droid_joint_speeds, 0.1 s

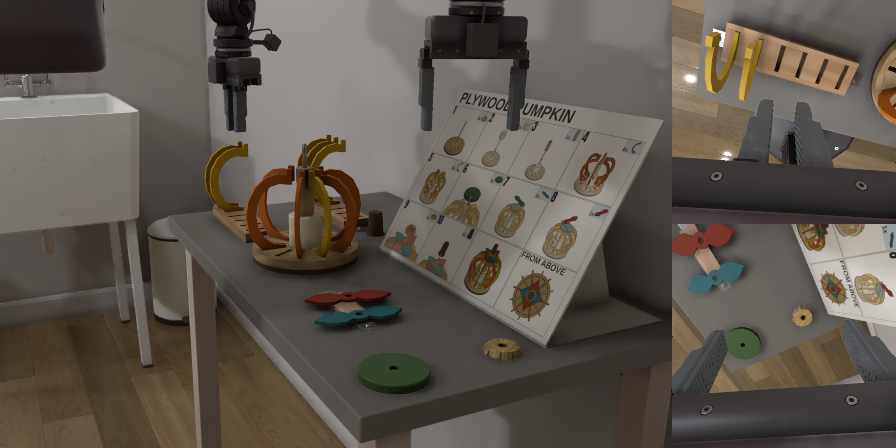R joints 127 46 -136 94 -71 24 -117, 515 -317 1022, 0 0 -100, 93 -38 -1, 95. L joints 119 54 -130 122 -68 6 -15, 402 239 951, 0 0 -100, 19 -98 0, 17. Torso joints 757. Base. Camera -16 -1044 1146, 42 87 -28, 90 -44 0

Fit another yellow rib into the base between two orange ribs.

[-0.02, -0.02, 0.00, -0.01, 0.01, 0.00, 0.01, 0.14, -0.28, 0.61, 0.21, -0.12, -0.26, -0.21, -1.28, 0.84, 0.004, 0.000, 0.000, 0.00]
